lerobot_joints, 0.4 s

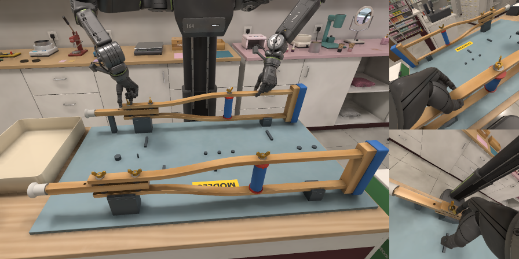R joints 96 60 -124 97 106 -73 -131, 431 -339 171, 29 -11 -95, -89 33 -31, 37, tips 13 8 105, 12 78 105, 5 37 62, -8 34 55, -18 33 50. L joints -59 133 13 130 7 -24 138, 388 196 175, -21 -34 -92, -98 7 20, 10, tips 13 -23 104, 13 -55 105, 5 -37 52, -9 -37 47, -19 -35 42. Torso joints 927. Base. Camera 1208 -119 551, -83 5 -55, 7 100 -1
{"right_j1.pos": 96.4, "right_j2.pos": 60.3, "right_j3.pos": -124.2, "right_j4.pos": 96.7, "right_j5.pos": 106.3, "right_j6.pos": -73.0, "right_j7.pos": -130.8, "right_grip.pos": 45, "right_thumb_x.pos": 12.8, "right_thumb_y.pos": 7.8, "right_thumb_z.pos": 104.8, "right_index_x.pos": 11.6, "right_index_y.pos": 77.5, "right_index_z.pos": 104.9, "right_middle_x.pos": 5.2, "right_middle_y.pos": 36.6, "right_middle_z.pos": 62.2, "right_ring_x.pos": -8.3, "right_ring_y.pos": 33.9, "right_ring_z.pos": 55.5, "right_little_x.pos": -18.2, "right_little_y.pos": 32.8, "right_little_z.pos": 50.0, "left_j1.pos": -59.0, "left_j2.pos": 133.1, "left_j3.pos": 12.6, "left_j4.pos": 129.9, "left_j5.pos": 7.3, "left_j6.pos": -24.0, "left_j7.pos": 138.2, "left_grip.pos": 13, "left_thumb_x.pos": 13.4, "left_thumb_y.pos": -23.3, "left_thumb_z.pos": 104.1, "left_index_x.pos": 12.9, "left_index_y.pos": -55.1, "left_index_z.pos": 105.4, "left_middle_x.pos": 5.3, "left_middle_y.pos": -37.3, "left_middle_z.pos": 52.3, "left_ring_x.pos": -8.6, "left_ring_y.pos": -36.5, "left_ring_z.pos": 47.1, "left_little_x.pos": -18.7, "left_little_y.pos": -34.8, "left_little_z.pos": 42.5, "t1.pos": 927.1, "forward.pos": 0.0, "left.pos": 0.0, "turn_left.pos": 0.0}

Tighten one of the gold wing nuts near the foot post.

{"right_j1.pos": 96.7, "right_j2.pos": 65.2, "right_j3.pos": -124.5, "right_j4.pos": 97.7, "right_j5.pos": 104.3, "right_j6.pos": -73.9, "right_j7.pos": -133.8, "right_grip.pos": 40, "right_thumb_x.pos": 12.8, "right_thumb_y.pos": 8.8, "right_thumb_z.pos": 104.7, "right_index_x.pos": 12.7, "right_index_y.pos": 66.8, "right_index_z.pos": 105.0, "right_middle_x.pos": 5.2, "right_middle_y.pos": 36.6, "right_middle_z.pos": 62.3, "right_ring_x.pos": -8.4, "right_ring_y.pos": 33.6, "right_ring_z.pos": 54.9, "right_little_x.pos": -18.1, "right_little_y.pos": 32.8, "right_little_z.pos": 49.4, "left_j1.pos": -59.1, "left_j2.pos": 133.2, "left_j3.pos": 12.6, "left_j4.pos": 129.9, "left_j5.pos": 7.5, "left_j6.pos": -23.9, "left_j7.pos": 138.2, "left_grip.pos": 0, "left_thumb_x.pos": 14.4, "left_thumb_y.pos": -36.3, "left_thumb_z.pos": 100.1, "left_index_x.pos": 14.4, "left_index_y.pos": -42.6, "left_index_z.pos": 101.4, "left_middle_x.pos": 5.2, "left_middle_y.pos": -37.4, "left_middle_z.pos": 52.3, "left_ring_x.pos": -8.7, "left_ring_y.pos": -36.6, "left_ring_z.pos": 47.0, "left_little_x.pos": -18.4, "left_little_y.pos": -34.9, "left_little_z.pos": 42.4, "t1.pos": 927.5, "forward.pos": 0.1, "left.pos": -0.1, "turn_left.pos": 0.0}
